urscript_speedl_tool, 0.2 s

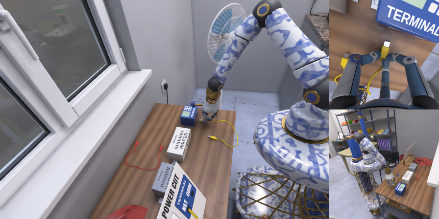R 121 734 708, -17 98 5, 54 5 84, 7, tips 0 -16 146, 7 9 143, -4 7 143. Base. Camera 771, -11 65 75, 99 16 0

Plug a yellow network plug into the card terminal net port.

speedl(in_tool([0.024, -0.007, 0.005, 0.01, 0.01, 0.08]), a=5)
rq_move(231)
set_thumb([0.000, 0.000, 0.000])
set_index([0.000, 0.000, 0.000])
set_middle([0.000, 0.000, 0.000])
set_base([0.000, 0.000, 0.00])
